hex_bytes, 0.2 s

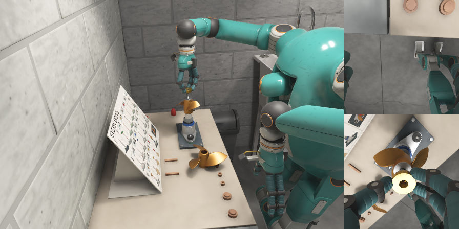R 39 422 1001, -1 100 -1, 66 1 75, 22, tips 0 -19 145, 12 19 146, -12 21 146. L 231 546 547, 0 100 0, -5 0 100, 126, tips 0 75 145, 12 -74 147, -12 -74 147. Base. Camera 1453, -3 47 88, 100 5 0

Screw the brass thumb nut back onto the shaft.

8077FF83D800800800F16800800800800800800800800800800800800800800800000800800800800800800800800800800800800
